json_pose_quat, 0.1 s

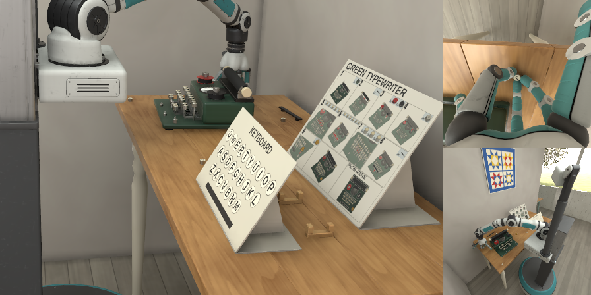R 604 471 16, 0 0 -100, 63 -77 0, 14, tips 0 -15 147, 113 -36 129, 9 12 147, -9 12 147, -112 -36 130. Base. Camera -42 -1616 580, 27 91 -33, 96 -26 7
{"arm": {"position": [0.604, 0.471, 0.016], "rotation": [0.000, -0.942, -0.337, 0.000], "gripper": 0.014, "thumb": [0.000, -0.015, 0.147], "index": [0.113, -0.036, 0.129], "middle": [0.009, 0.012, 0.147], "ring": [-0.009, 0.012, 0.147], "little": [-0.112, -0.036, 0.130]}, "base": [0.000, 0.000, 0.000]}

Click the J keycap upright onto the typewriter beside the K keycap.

{"arm": {"position": [0.603, 0.472, 0.014], "rotation": [0.001, -0.942, -0.337, 0.000], "gripper": 0.008, "thumb": [0.000, -0.011, 0.146], "index": [0.112, -0.037, 0.129], "middle": [0.007, 0.010, 0.146], "ring": [-0.007, 0.010, 0.146]}}
